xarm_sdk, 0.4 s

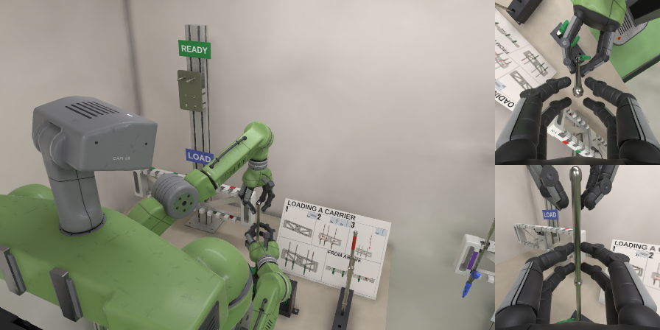R 610 -83 322, 85 53 1, 53 -85 1, 5, tips 18 -10 146, 18 11 146, -18 11 146, -18 -10 146. L 625 -67 406, 0 0 -100, -76 65 0, 19, tips 19 18 146, 18 -18 147, -18 -17 146, -18 17 146. Base. Camera -274 -407 1056, 82 34 -46, 39 -92 2
right.set_servo_cartesian([609.7, -82.9, 321.9, 50.4, -89.4, 161.4])
right.set_gripper_position(35)
right.move_thumb(18.0, -10.2, 146.4)
right.move_index(18.4, 11.0, 146.3)
right.move_middle(-18.4, 10.9, 145.9)
right.move_ring(-18.4, -10.4, 146.1)
left.set_servo_cartesian([625.2, -67.3, 406.4, -179.9, 0.1, -130.6])
left.set_gripper_position(130)
left.move_thumb(18.9, 17.7, 146.3)
left.move_index(18.4, -17.6, 146.6)
left.move_middle(-18.4, -17.1, 146.4)
left.move_ring(-18.4, 17.2, 146.3)
base.move(0.0, 0.0, 0.0)

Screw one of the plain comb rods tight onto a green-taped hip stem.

right.set_servo_cartesian([609.8, -83.1, 321.1, 63.2, -89.5, 148.6])
right.set_gripper_position(0)
right.move_thumb(18.0, 3.3, 140.0)
right.move_index(18.4, -8.9, 136.8)
right.move_middle(-18.4, -7.5, 137.1)
right.move_ring(-18.4, 8.2, 137.0)
left.set_servo_cartesian([610.1, -64.4, 406.7, -180.1, -0.2, -77.5])
left.set_gripper_position(129)
left.move_thumb(18.9, 17.8, 146.3)
left.move_index(18.4, -17.5, 146.7)
left.move_middle(-18.4, -16.5, 145.8)
left.move_ring(-18.4, 17.4, 146.2)
